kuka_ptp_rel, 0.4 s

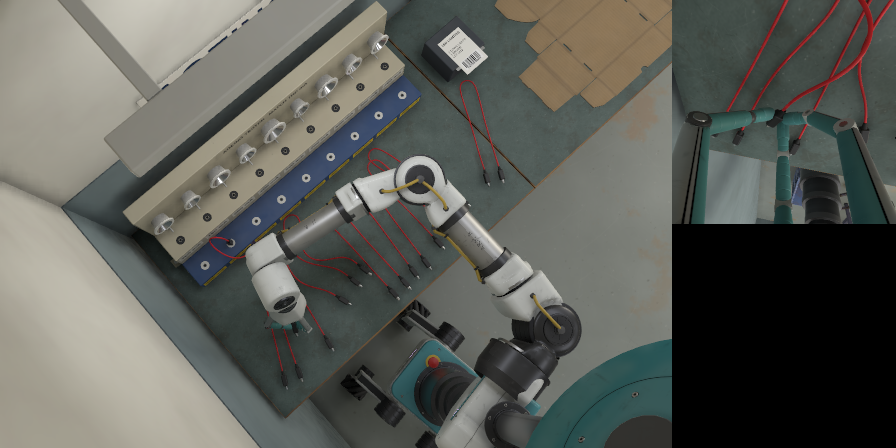R joints 107 14 -103 87 -68 77 8, 471 118 55, -21 12 -97, -49 -87 -1, 4, tips 0 -19 198, 3 1 199, -4 1 201. Torso joints 229. Base. Camera 381 68 1525, 12 -13 -98, -76 -64 0

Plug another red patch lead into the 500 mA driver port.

PTP_REL {A1 5.27, A2 -3.20, A3 -0.56, A4 -1.43, A5 -10.31, A6 0.23, A7 -14.86}
GRIP(39.0)
